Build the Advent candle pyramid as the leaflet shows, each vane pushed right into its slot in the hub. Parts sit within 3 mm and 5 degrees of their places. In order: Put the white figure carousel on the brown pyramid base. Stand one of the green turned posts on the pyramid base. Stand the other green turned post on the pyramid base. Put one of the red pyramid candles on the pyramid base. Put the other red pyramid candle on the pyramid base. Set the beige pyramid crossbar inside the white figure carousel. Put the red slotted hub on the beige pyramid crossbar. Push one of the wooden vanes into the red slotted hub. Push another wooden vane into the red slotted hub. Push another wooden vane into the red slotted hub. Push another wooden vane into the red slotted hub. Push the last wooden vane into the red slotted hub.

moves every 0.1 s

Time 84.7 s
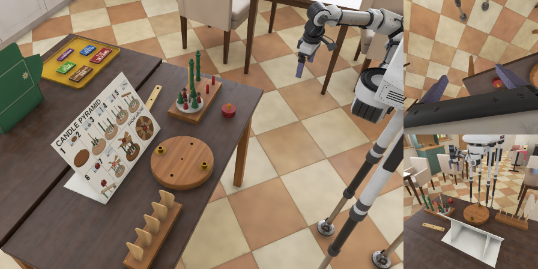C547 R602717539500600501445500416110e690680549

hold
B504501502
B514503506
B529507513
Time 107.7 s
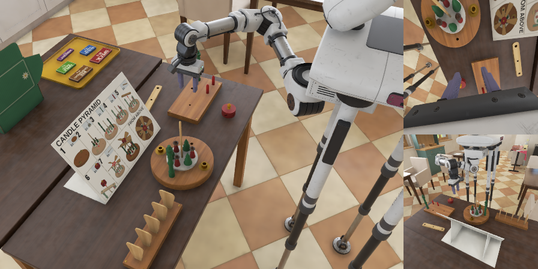C547 R488724517500600500409500540047e564679563

R502512557
R502513557
R501513556
R501513556
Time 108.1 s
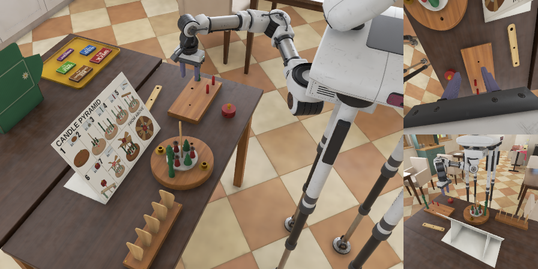C547 R489729541500600500409500540047e574685567

R501514556
R502515556
R503515556
R503516555
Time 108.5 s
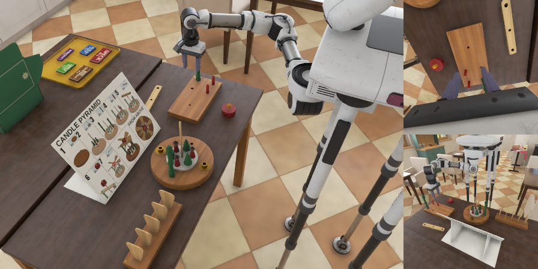C547 R490735564500600500409500541047e579690569

R504516555
R506518554
R508518552
R509518547
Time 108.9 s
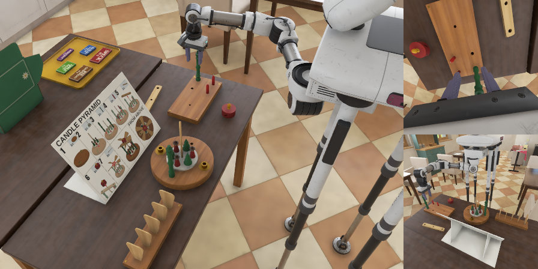C547 R493742586500600499409500541047e581694570

R509517540
R508514530
R507510521
R505506512
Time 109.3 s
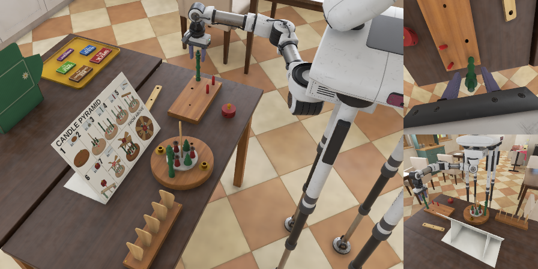C547 R496747597500600500409500541047e582697570

hold
hold
hold
hold
R500500500500499500460
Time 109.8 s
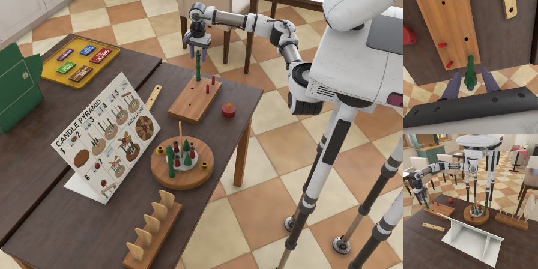C547 R496748598500600500409500541047e582698570

R500500500500499500460
R500500500500500500460
R499500500500500500460
R499500500500500500473
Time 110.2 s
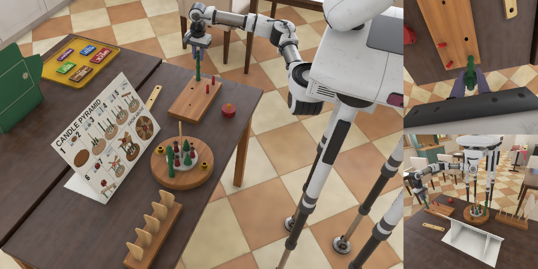C547 R496748598500600500408500540023e582698570

R500500500
R500499500
R500495500
R500489500
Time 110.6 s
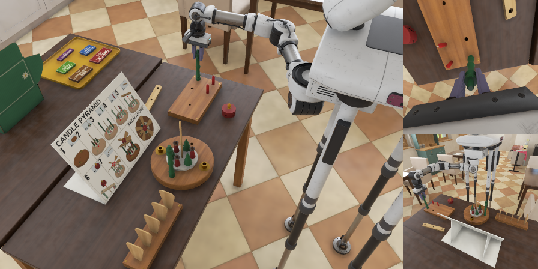C547 R496746598500600500408500540023e582697570

R500485498
R500484494
R499487484
R499490472
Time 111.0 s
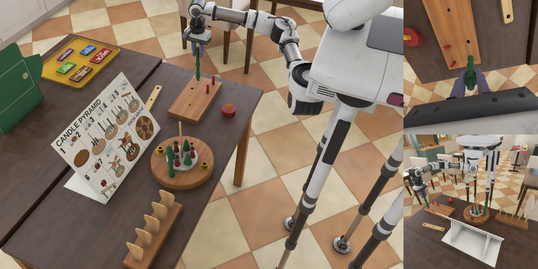C547 R496741593500600500408500540023e582694570

R498492459
R498492451e505497500
R497492446e502499500
R498492446
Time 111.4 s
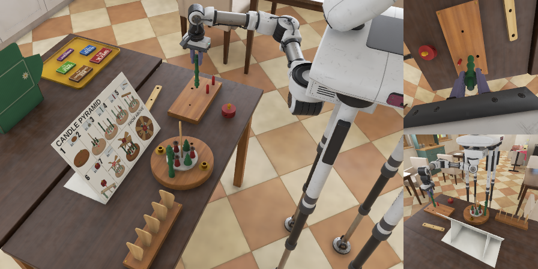C547 R495738573500600501408500540023e585693570

R498493445
R498494445
R497495445
R497496445
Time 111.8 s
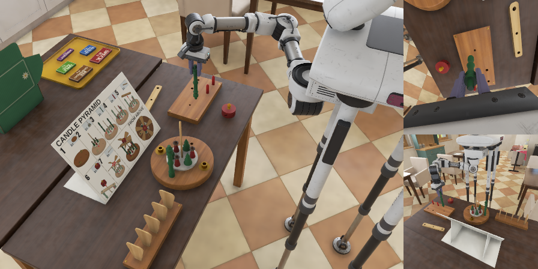C547 R494735551500600501408500540023e583691569

R497497445
R498498446
R498499445
R497500445
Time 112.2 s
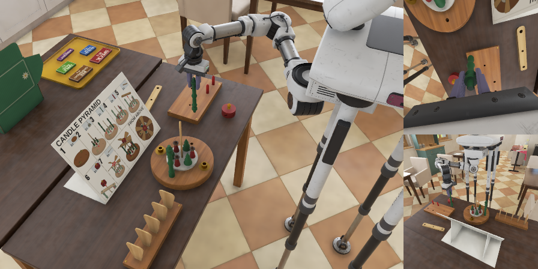C547 R493735528500600501408500540023e575688568

R497502445
R498503446
R498504447
R498504450
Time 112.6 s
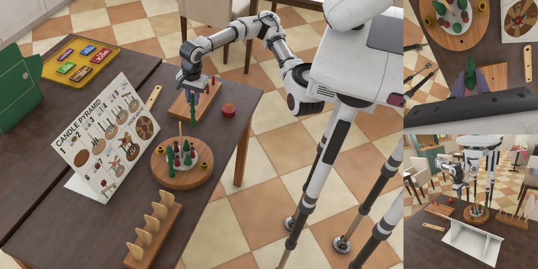C547 R492736506500600501408499540023e564685564

R498505456
R498505464
R499505474
R500503482
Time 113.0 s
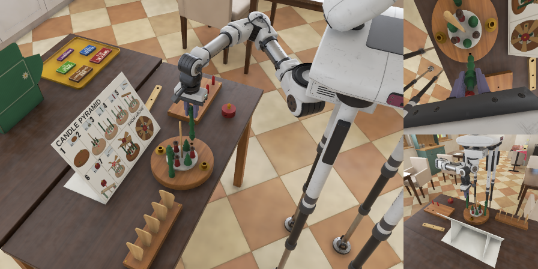C547 R492738493500600500408500540023e553684560

R500501491
hold
hold
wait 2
R498504501
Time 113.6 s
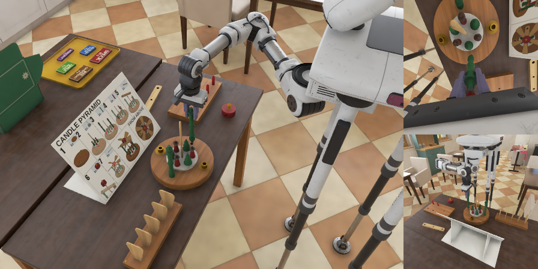C547 R491738491500600500408500540023e552684559

R497508501
R498509501
R500507501
R500506500
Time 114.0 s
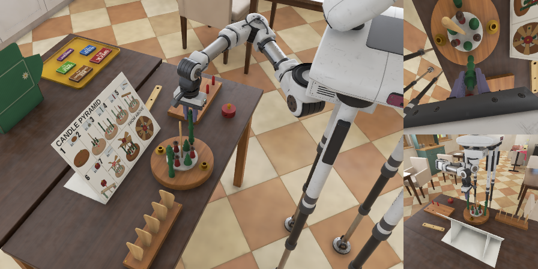C547 R491742492500600500408500540023e551685559

R500506500
R500508500
R500510500
R500510500
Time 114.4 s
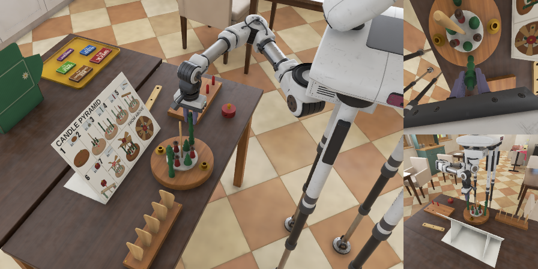C547 R491745492500600500408500540023e551687559

R500508500
R500505500
hold
hold
R500504500500500500524
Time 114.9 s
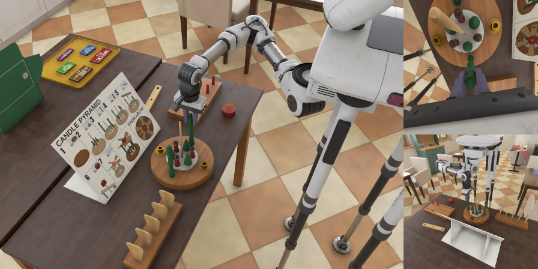C547 R491746492500600500408500540023e551687560

hold
hold
hold
hold
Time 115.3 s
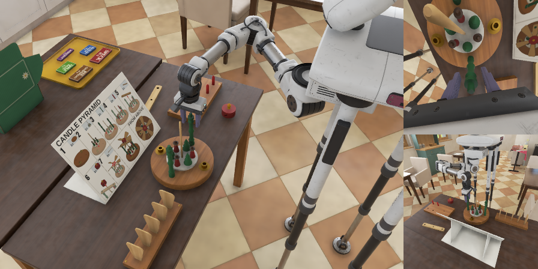C547 R491747492500600500408500540047e551688560

hold
R501500503
R503500508
R506501517
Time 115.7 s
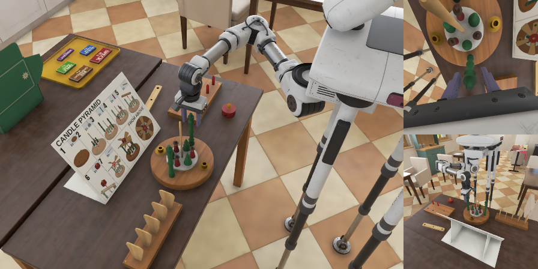C547 R492747494499600500408499540047e552688560

R509504528
R511508539500500500489
R511511547
R510514550
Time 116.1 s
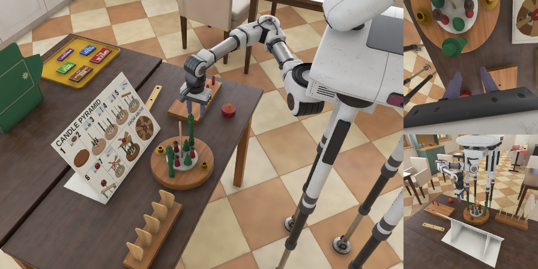C547 R496751510499600500408499540037e565690566

R509515551
R508516551
R507517551e532514507
R506518551e528514505
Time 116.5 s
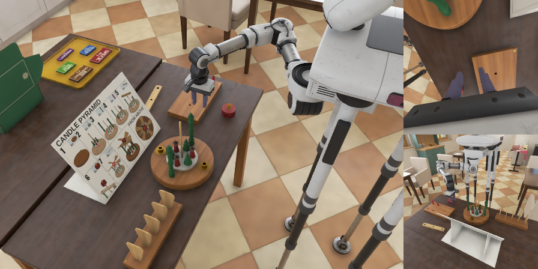C547 R499757531500600500408500540036e580695570

R506519550e526515504
R506519550e522511502
R507519550e519510501
R508519550e519511501
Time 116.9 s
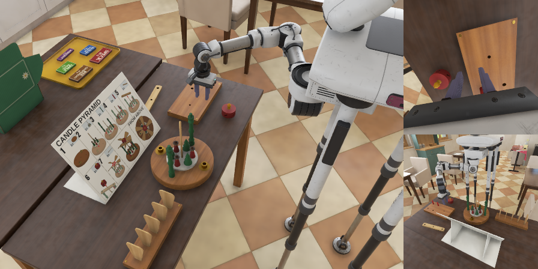C547 R502765552500600500408500540036e589701571

R509519548
R510519544
R510517538
R509513529
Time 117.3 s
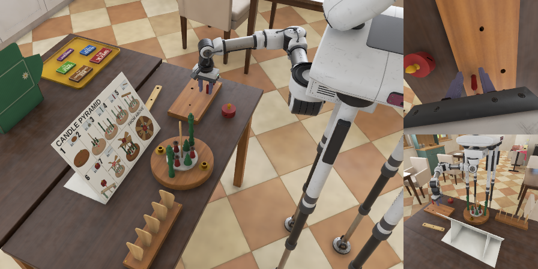C547 R506772569500600500408500540036e595705571

R507509520
R504505512
hold
hold
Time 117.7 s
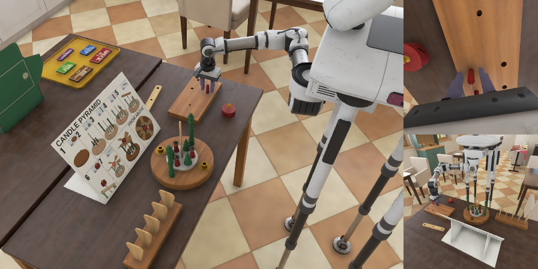C547 R507774573500600500408500540036e597706571

hold
R500499501
R501499501500500500464
hold
R500500500
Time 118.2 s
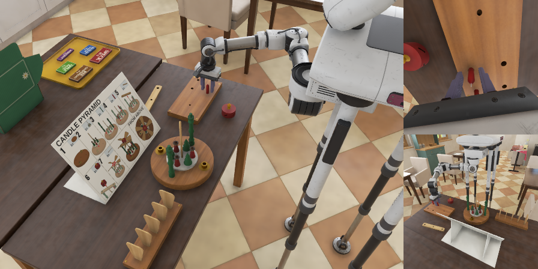C547 R507774574500600500408500540036e598706571

hold
hold
hold
hold
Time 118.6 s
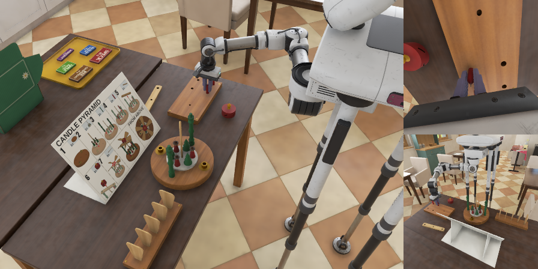C547 R507774574500600500408500540013e597706571

hold
R500499500
R500494501
R500487500
R500482499
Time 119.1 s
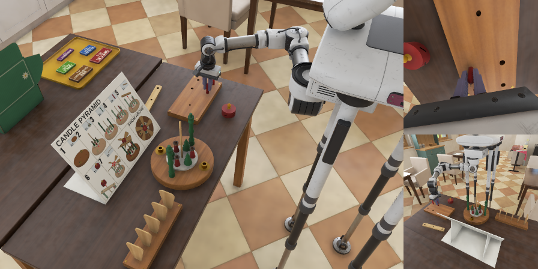C547 R507772574500600500408500540013e598705571

R498482496
R492486488
R485490476
R479491464
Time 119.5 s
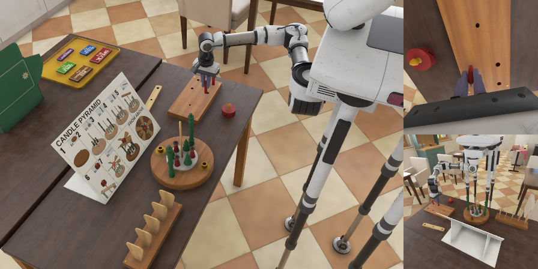C547 R504766569500600500408500540013e595701571

R475488457
R473486453
R473485452
R473484452
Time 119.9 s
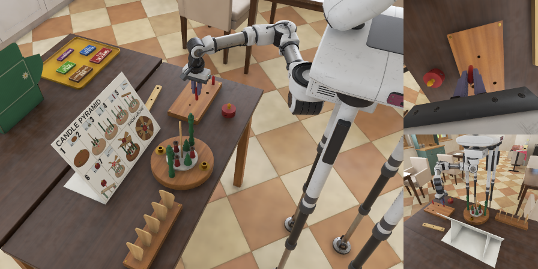C547 R494760550500600500408500540013e582698570

R473483452500501500500
R474482451
R475484451
R476487450e459497487
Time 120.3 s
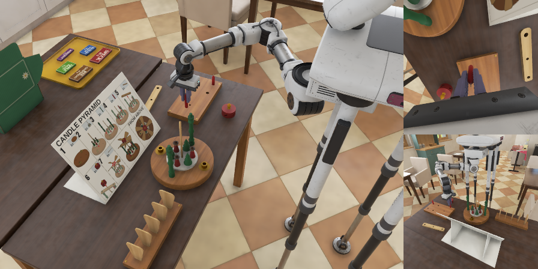C547 R483753530500600501409500541013e566694567

R476490449e459498485
R476496449
R476501449
R476507449
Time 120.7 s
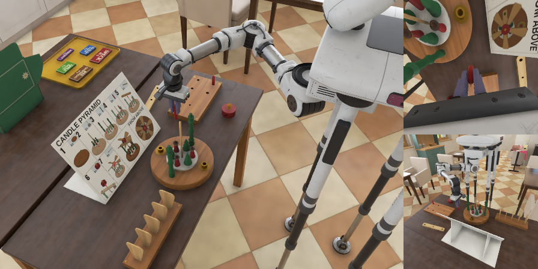C547 R473751509500600500409500541013e548693559

R476511450
R477512454
R480512459
R484510468
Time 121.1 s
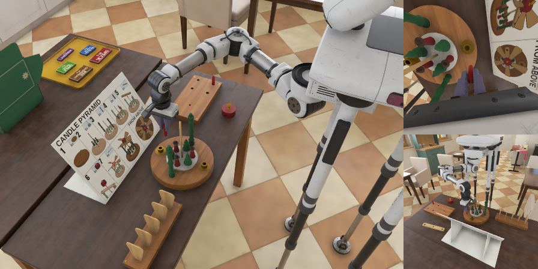C547 R464756490500600500409500541013e533695549

R488508475
R491505483
R494504489
R497502494
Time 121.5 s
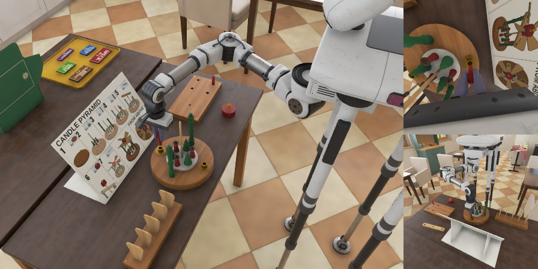C547 R460758482500600500409500541013e527696543

R499501498
hold
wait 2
R500504500
R501507499
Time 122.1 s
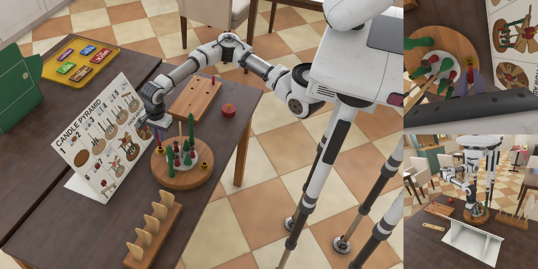C547 R460759481500600500409500541013e526696543

R501508499
R500505499
R500505499
R500507500
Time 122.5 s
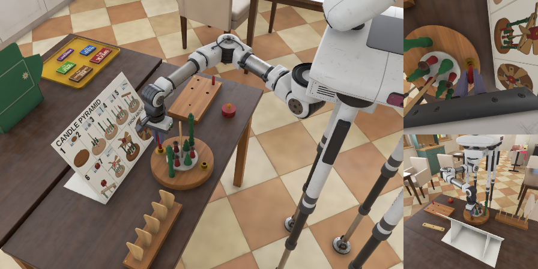C547 R460761481500600500409500541013e526698543

R500510500
R500513500
R500514500
R500514500
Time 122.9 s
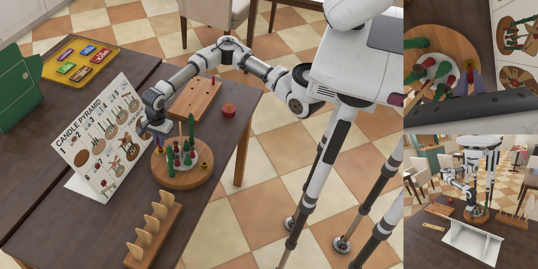C547 R460766481500600500409500541013e526700543

hold
R500509500500500499500
hold
hold
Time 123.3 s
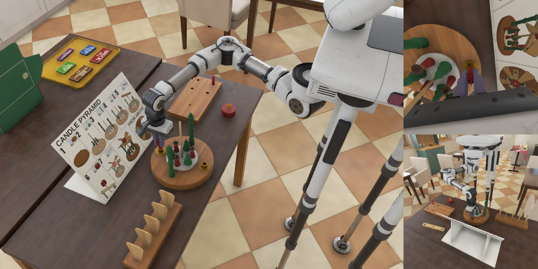C547 R460766481500600500409500541013e525700543

R500509500500500500523
hold
hold
R500508500500500499500
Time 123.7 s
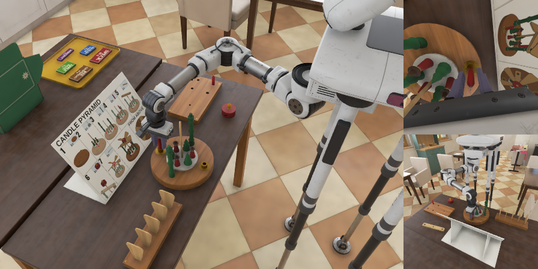C547 R460768481500600500409500541035e526701543

hold
hold
R501500502
R503500507
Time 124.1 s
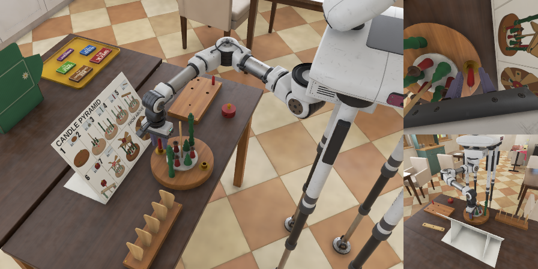C547 R460768481500600500409500541036e526701543

R506500514
R512499526
R518500538
R522500548
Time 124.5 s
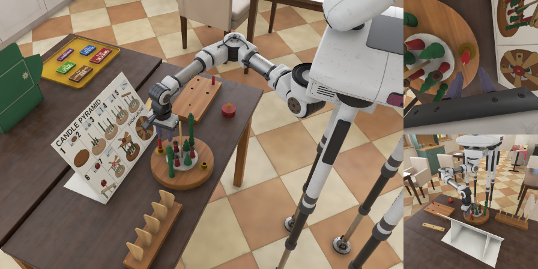C547 R466768493500600500409500541036e533700550

R524501551
R525501553
R526502553e546502526
R527502553
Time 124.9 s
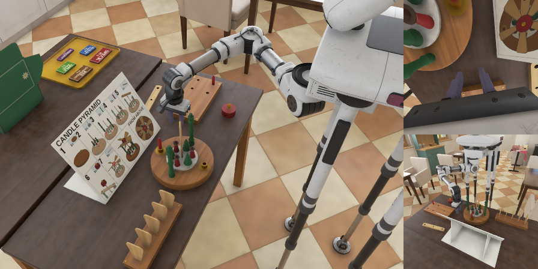C547 R476768515500600500409500541036e550700561

R528503552
R528503552500500500500
R528504552
R528504551
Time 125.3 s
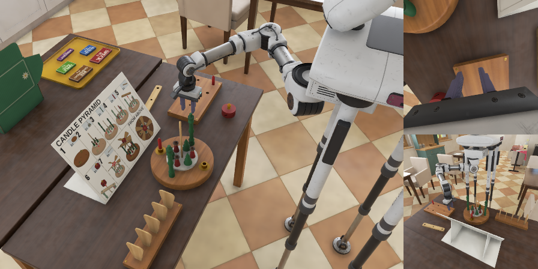C547 R487770537500600500409500541036e569700568

R528503551
R528503552500499500500
R528503553
R527504552
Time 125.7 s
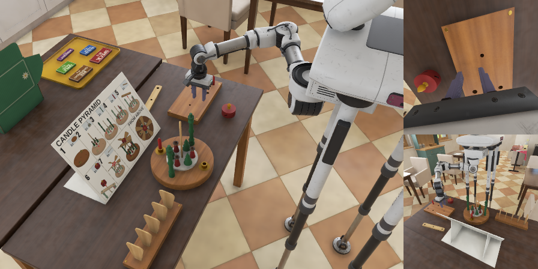C547 R499771558500600500408500540036e586700571

R526504552e531504500
R526505552e527506500
R525505551e524505499
R522504546e517502499
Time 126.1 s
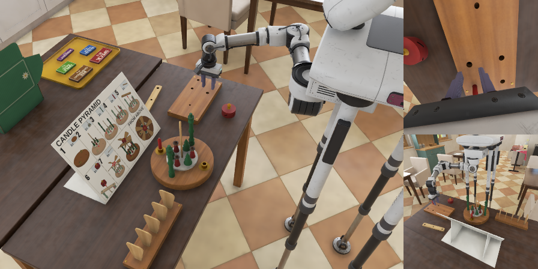C547 R510773579500600500408500540036e598701571

R518506538e512505499
R512502528
R508502518
R504501509
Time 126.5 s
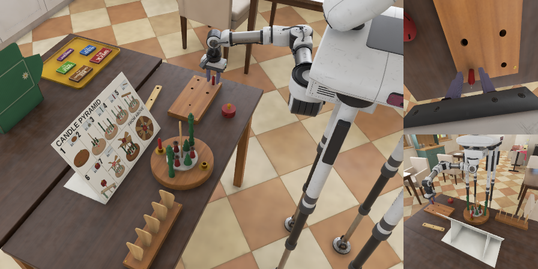C547 R514774590500600500408500540036e602703570

hold
R500500501
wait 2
R499500499
R499500499500500500464
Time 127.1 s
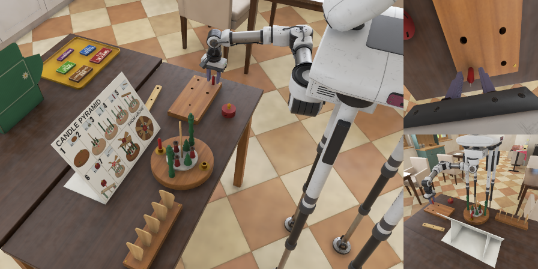C547 R514774590500600500408500540036e602703570

hold
hold
hold
hold
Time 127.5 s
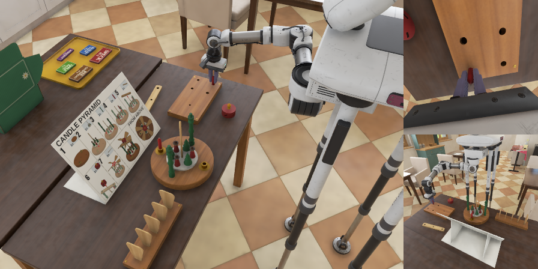C547 R514774590500600500408500540013e602703570

hold
R500499500
R500494500
R500488500
R500483499
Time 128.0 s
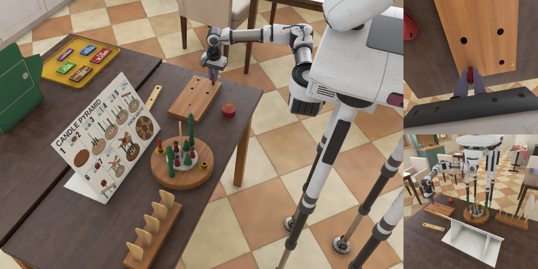C547 R514771590500600500408500540013e602702570

R500481496
R500485486
R500489474
R499490461
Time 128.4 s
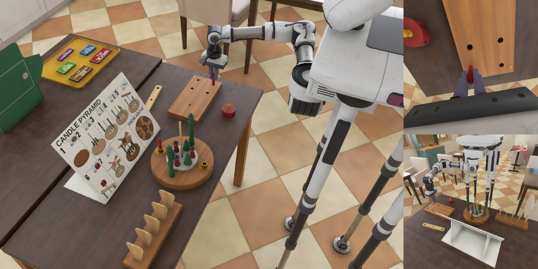C547 R514765583500600500408500540013e603698570

R499486452
R498483447
R498482447
R497481447
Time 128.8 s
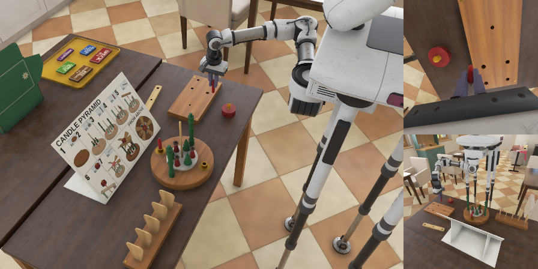C547 R513758561500600501408500540013e604693569

R497480447
R497479447
R496479448
R495480448
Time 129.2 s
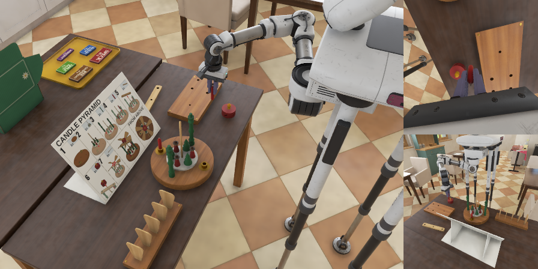C547 R512750540500600501408500540013e599687569

R495481447
R495482447499501499500
R494483447
R494487446
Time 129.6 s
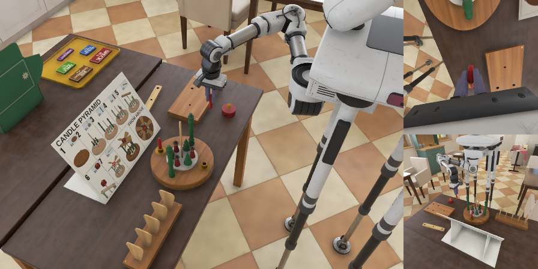C547 R510743518501600500409500541013e587680567

R493490445
R493495445
R493500445500500500500e453495489
R494506446e447511489
